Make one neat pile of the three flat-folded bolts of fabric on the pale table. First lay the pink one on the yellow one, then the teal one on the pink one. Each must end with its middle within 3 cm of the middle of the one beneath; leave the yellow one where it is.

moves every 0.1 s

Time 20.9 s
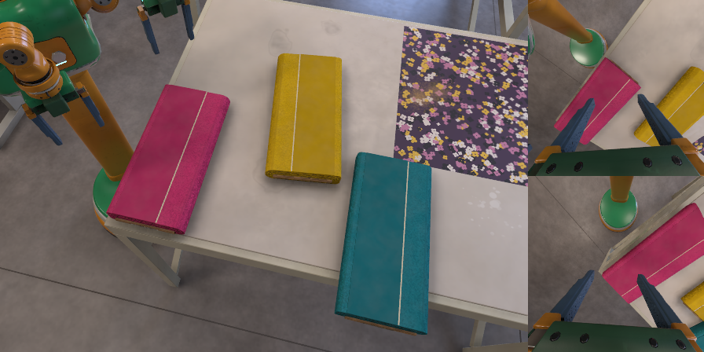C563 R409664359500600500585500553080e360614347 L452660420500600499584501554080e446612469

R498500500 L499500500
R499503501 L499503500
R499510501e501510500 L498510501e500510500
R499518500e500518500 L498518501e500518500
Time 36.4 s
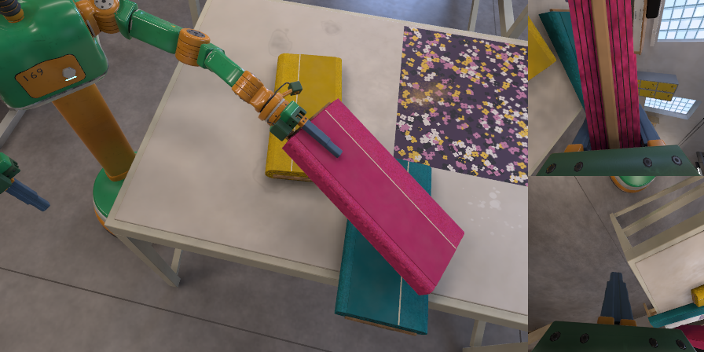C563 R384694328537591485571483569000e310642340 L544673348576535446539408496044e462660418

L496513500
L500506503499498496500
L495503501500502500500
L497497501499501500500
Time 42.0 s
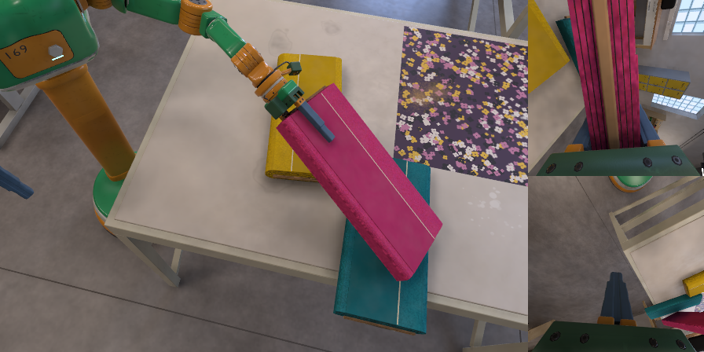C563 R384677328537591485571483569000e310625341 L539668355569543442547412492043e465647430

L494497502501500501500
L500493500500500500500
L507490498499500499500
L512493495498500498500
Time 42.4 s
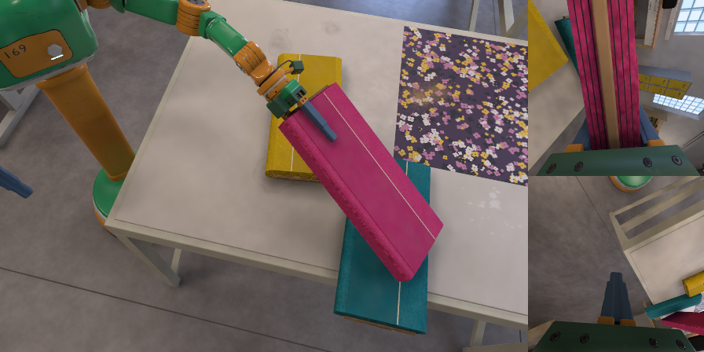C563 R384677328538591484570483569000e310625341 L540667355568544442548413491044e465646428

L515498494
L511499496499499497500
L504497501500499499500
L498495503500499501500
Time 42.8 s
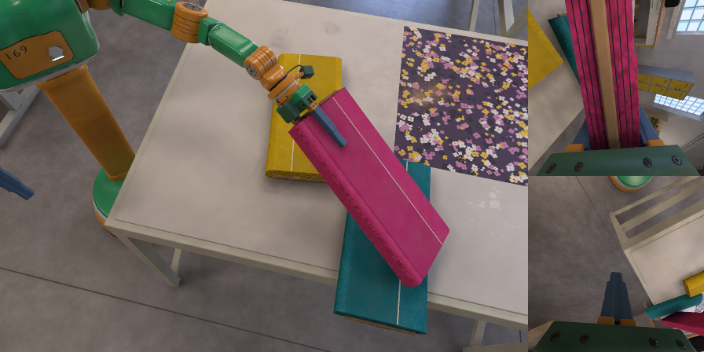C563 R384677328537591485571483569000e310625341 L545668352567545441550414490043e463643420

L496496504501500502500
L494498504503500503500
L492498504503501504500
L489499504503501504500
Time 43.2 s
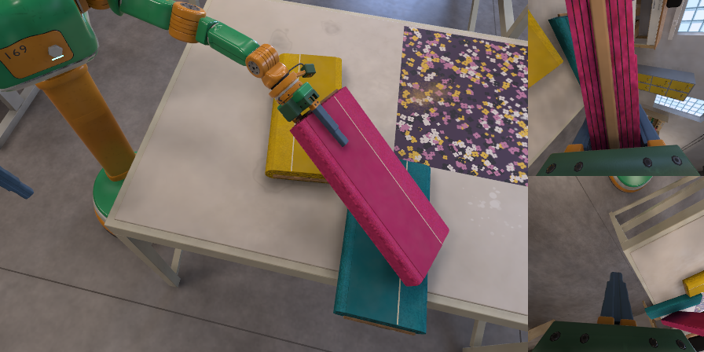C563 R384677328537591485571483569000e310625341 L545668352566546441551415491044e463641418

L485500505
L482501506503502504500
L480501507
L479501507
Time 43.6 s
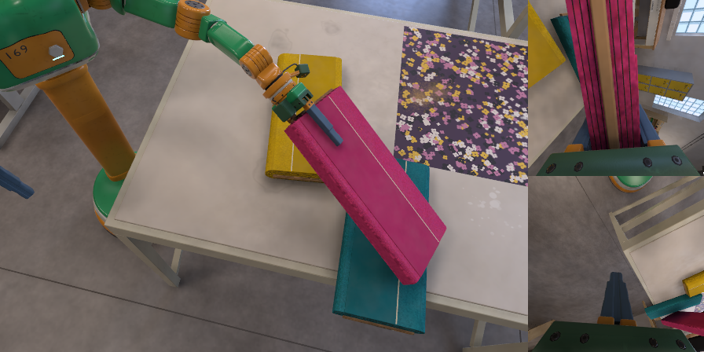C563 R384677328537591485570483569000e310625341 L542667353568545442550414491044e464644423

L479501506503503506500
L482502506
L484502505
L488502504
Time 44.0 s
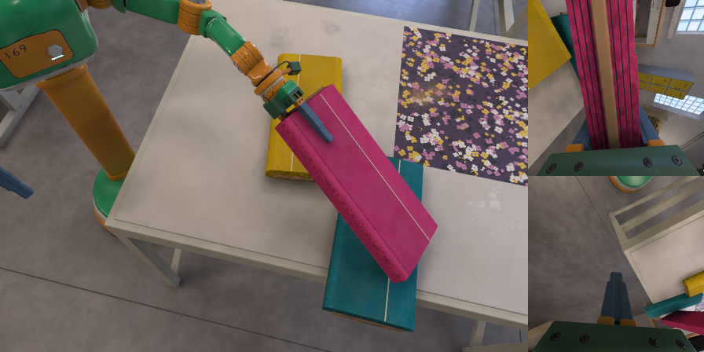C563 R384677328537591485571483569000e310625341 L538667354567545441550414491043e465646429

hold
L493502502
hold
L492502502
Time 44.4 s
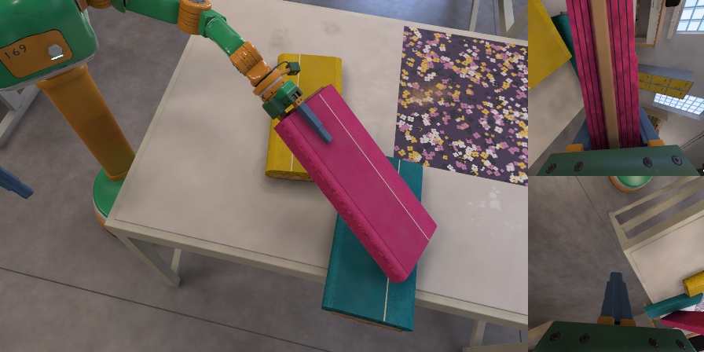C563 R384677328537591485571483569000e310625341 L538667354567545441550414491044e465646429

L490502503
L488501504
L489499504502501504500
L491495503501500501500
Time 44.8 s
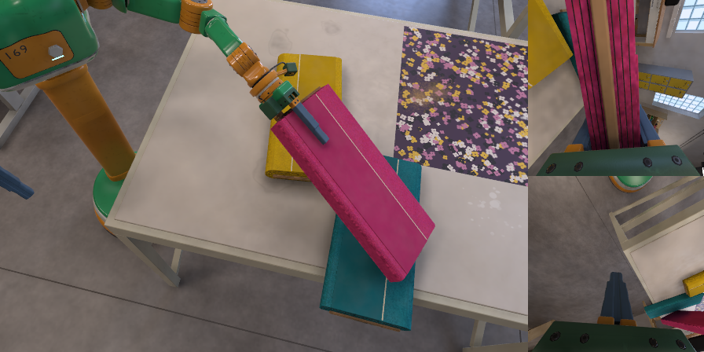C563 R384677328537591485571483569000e310625341 L536667354567544441549413491044e465647432

L491485493499501498500
L488476481496502494500
L484474467493506490500e497499483
L483476459489510485500
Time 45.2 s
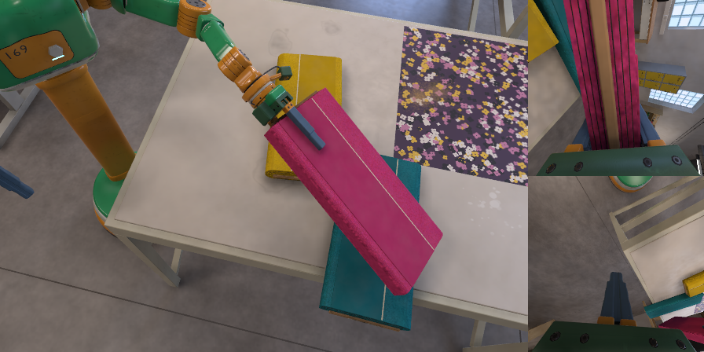C563 R384677328537591485571483569000e310625341 L532661344568537437542410493044e464646427

L480483456491512487500
L482485460493509489500
L487488475495505492500
L493491492496502494500
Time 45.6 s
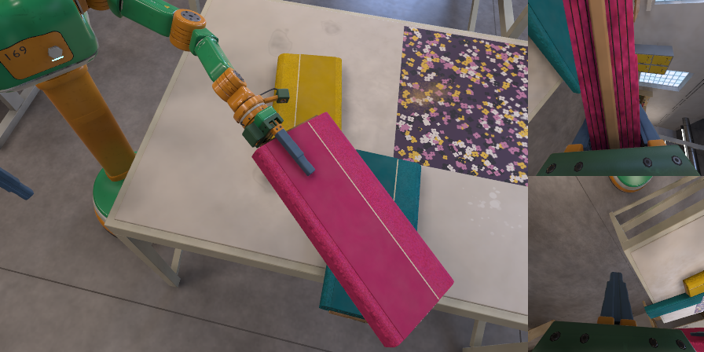C563 R384677327537591485571483569000e310625341 L527658330564526427533406494044e462647418

hold
hold
L500494502
R497505501e502504499 L499500502e498505496
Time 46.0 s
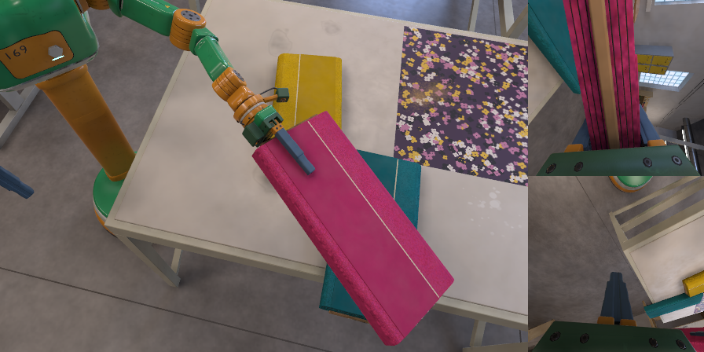C563 R384677328537591485570483569000e310625341 L527658330564526428532406495044e462647418

R497513501e502511499 L498507501e498512496
R497521501e502517499 L498515501e497520496
R498520501e502518499 L497517502e498521496
R498517501e502517499 L498512502e499519497
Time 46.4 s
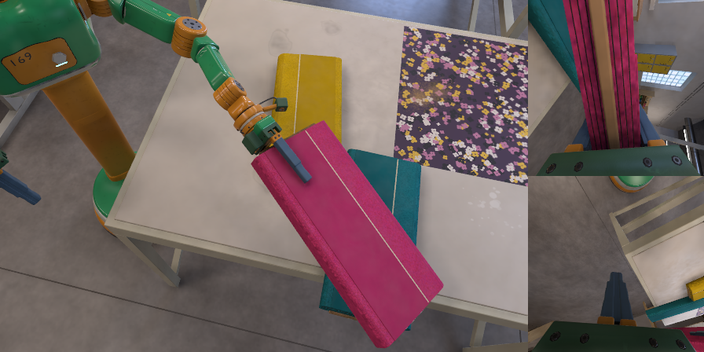C563 R384685328537591485571483569000e310631340 L527666330563527427533406493044e462652418

R498516502e502518499 L500509502e498521495
R498516502e502518499 L499510501e497521495
R497516501e502517499 L496513502e499519498
R497516501e502516499 L499509502e498519496
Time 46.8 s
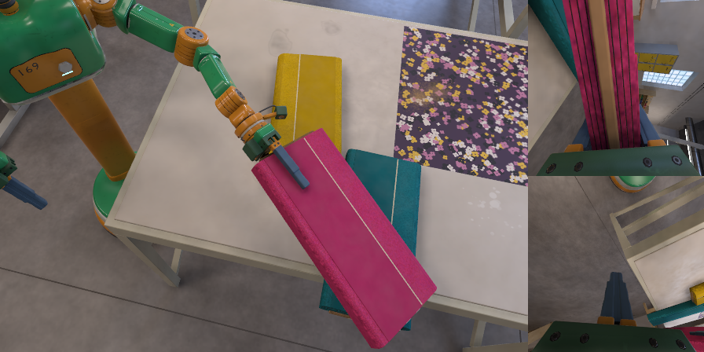C563 R384691328537591485571483569000e310638340 L527673330562527427534406493044e462659419

R498513501e502515499 L501504502e498519495
Re503511500 L496503501e500513498
L498497502497501496500e500508497
Le497507493
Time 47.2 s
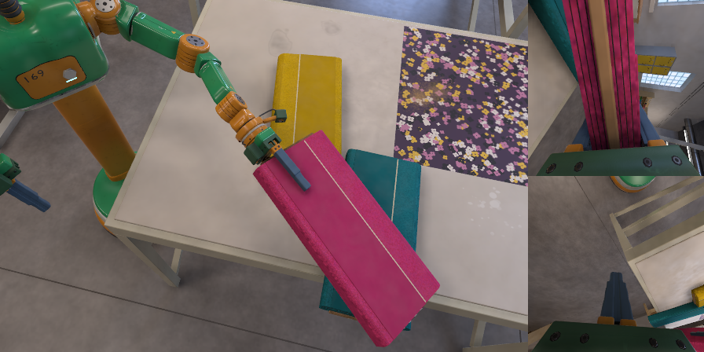C563 R384694328537591485571483569000e310642341 L528675330565524428530405496044e462664418

hold
L495497502
L500493500496499496500
L497499492496503499500
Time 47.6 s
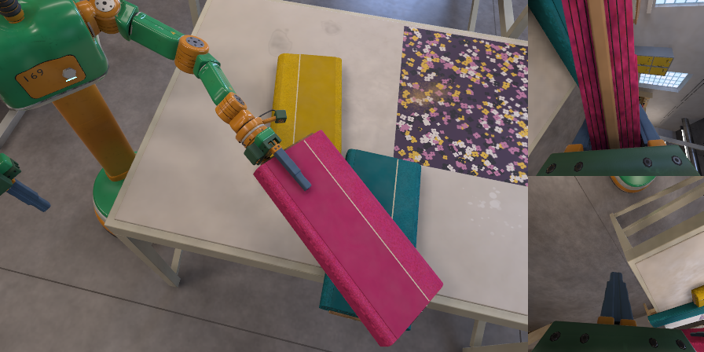C563 R384695328537591485571483569000e310642341 L528675330565524428531405496044e461665418

L493506486499507503500
L501503490497502499500
L502507497497499497500
L501506502499499498500
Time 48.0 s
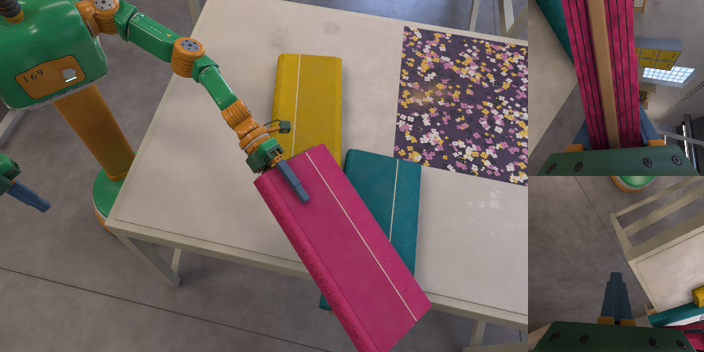C563 R384695328537591485571483569000e310642341 L527680325559527424535406494044e460662413

L498502503501500501500
R498500502 L496500504502500503500
L495501504503499505500
L494502504504500506500
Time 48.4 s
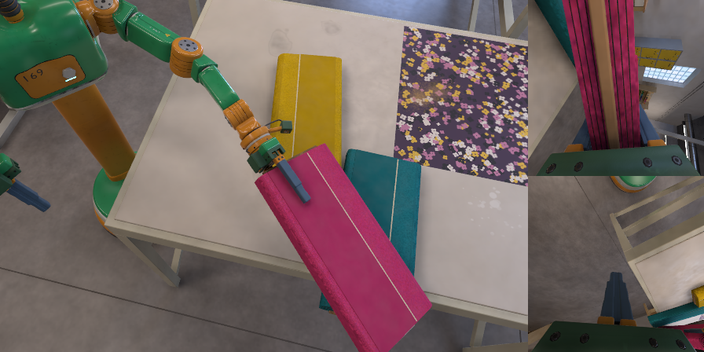C563 R384695328537591485571483569000e310642340 L527680325558528423536407494044e459661412

L491503504505502507500
L488502504506503507500
L484501504506504507500
L483500505506504507500
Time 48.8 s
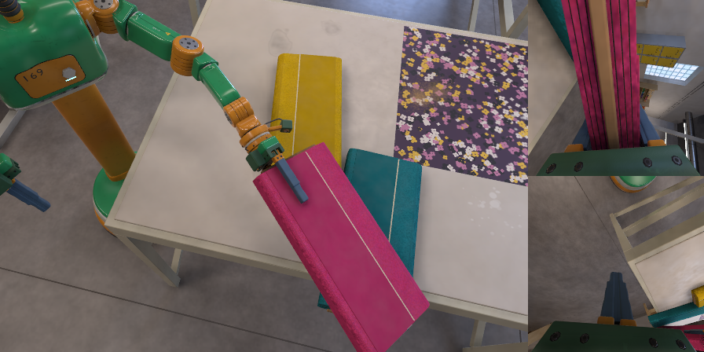C563 R384695328537591485571483569000e310642340 L526679325555528421537407492044e460661412

L483500505507503507500
L482500505508502507500
L482499505508502507500
L482498505508502506500
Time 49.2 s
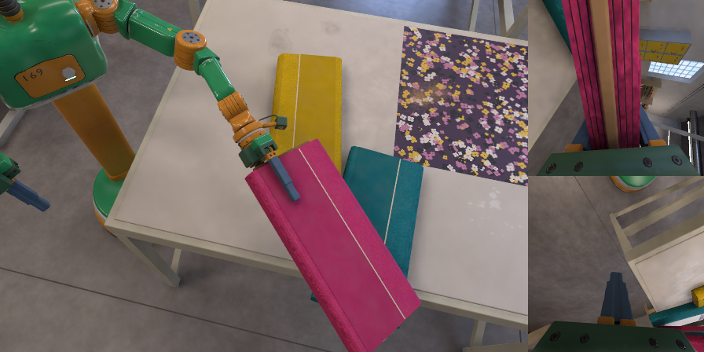C563 R384695328538591485571483569000e310642340 L521677325551532420539408488045e462660416

L482498505508502506500
L483498505508502507500
L484498505508502507500
L484498505508502506500
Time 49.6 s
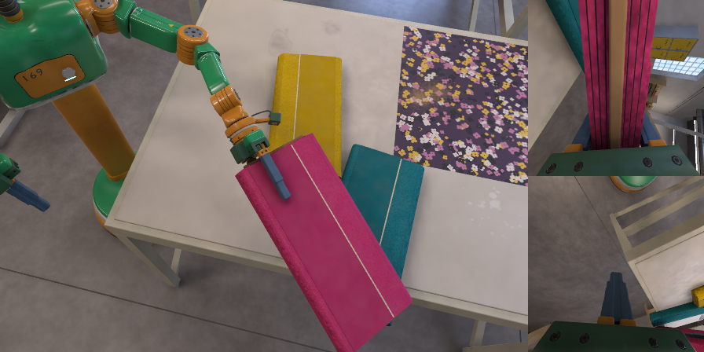C563 R384695328537591485571483569000e310642340 L516675325549535420539409484045e463659419

L484498505507502506500
L488499506
hold
L496501503504500505500
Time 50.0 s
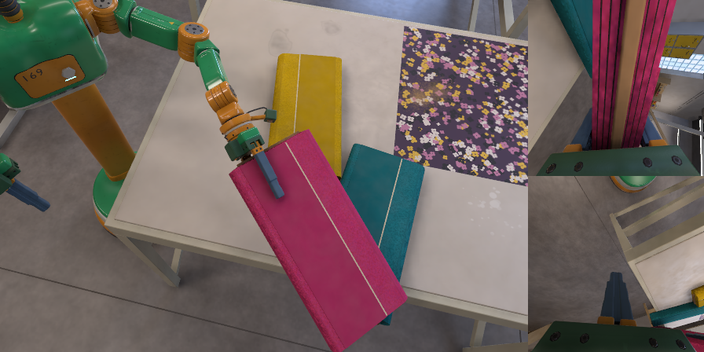C563 R384695328538591485570483569000e310642340 L513674326547538420540410481046e464658421

hold
hold
L497496503502499504500
L497491503501499503500
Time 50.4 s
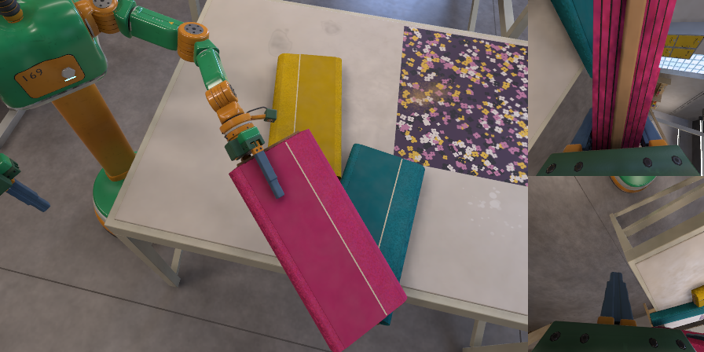C563 R384695328538591485571483569000e310642340 L513674326547538420540411481046e464658420

L497487502500499502500
L498486502499499500500
L502489500497498497500
L506492498496496494500
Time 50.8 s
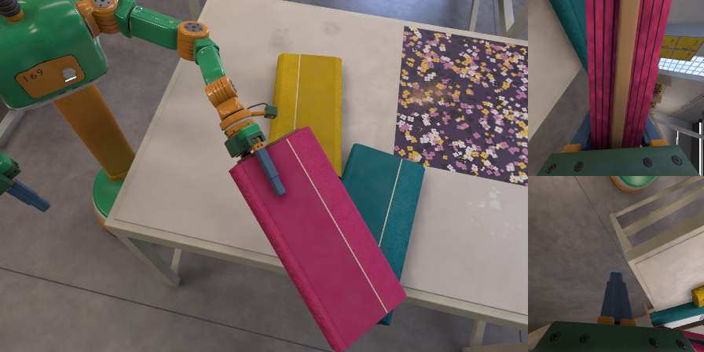C563 R384695328537591485571483569000e310642340 L513670326547540421543412481047e463656420

L511496497496494492500
L512498496497494493490
L511497495497495492490
L509495495496496491490
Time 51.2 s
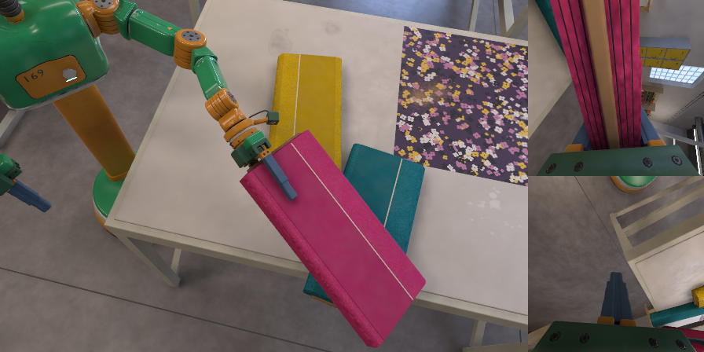C563 R385695328537592485571483569000e310642340 L520672323559533426537408488044e461658415

L503495498497498493500
hold
hold
hold
